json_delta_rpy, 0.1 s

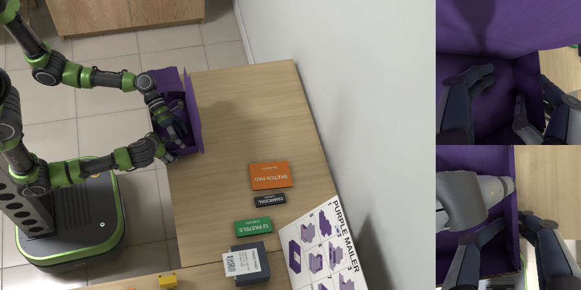R 511 -139 811, 51 2 -86, 3 -100 -1, 5, tips 0 -11 143, 12 12 146, -12 10 146. L 559 -89 834, 48 -45 -75, -17 -89 42, 72, tips 0 57 144, 12 -33 147, -12 -32 146. Base. Camera 432 -985 2434, 13 46 -88, 97 -24 2

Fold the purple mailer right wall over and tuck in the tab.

{"right": {"grip": 0.00, "thumb": {"thumb_x": 0.0, "thumb_y": -1.0, "thumb_z": 0.1}}, "left": {"grip": 0.47, "thumb": {"thumb_x": 0.0, "thumb_y": -3.1, "thumb_z": -0.1}}}
